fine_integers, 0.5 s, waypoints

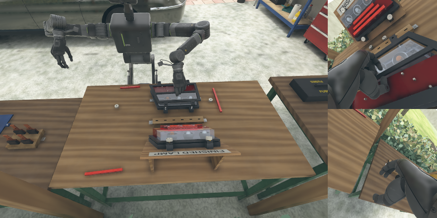R 433 -357 207, -1 0 -100, 99 -14 -1, 55, tips 15 12 124, 23 81 125, 6 81 125, -10 41 66, -21 39 60. L 585 303 68, 7 1 -100, -99 -9 -7, 8, tips 17 -30 107, 18 -64 108, 7 -43 74, -10 -40 64, -21 -39 57. Base. Camera 1292 204 783, -63 2 -77, 3 100 -1
43280,-35728,20704,-23636,-20561,127,5459,1526,1182,12416,2340,8142,12542,635,8139,12505,-1033,4065,6632,-2149,3877,5984,58549,30269,6758,-22832,20774,-734,833,1742,-3019,10669,1786,-6364,10812,665,-4339,7381,-970,-4040,6386,-2148,-3923,5715,0,0,0

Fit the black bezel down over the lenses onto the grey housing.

43291,-35725,20708,-23633,-20559,121,5438,1532,1193,12419,2354,8195,12536,627,8156,12505,-1038,4062,6569,-2120,3881,5996,58579,30224,9349,-22831,20772,-728,815,1733,-2974,10595,1851,-6378,10819,664,-4329,7447,-971,-4038,6553,-2174,-3933,5881,3,-4,-1
